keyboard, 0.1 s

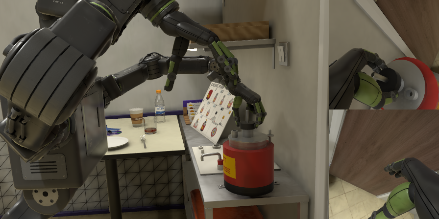R 62 76 625, 0 100 0, 100 0 -6, 96, tips 15 -12 123, 21 106 124, 4 106 125, -13 107 122, -28 104 102. L 266 276 1081, 0 100 -1, -83 0 55, 42, tips 21 -18 124, 22 -77 125, 5 -74 125, -10 -43 56, -22 -41 51. Base. Camera 501, -1 19 98, 100 6 0

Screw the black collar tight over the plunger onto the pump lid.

L> e2 x15
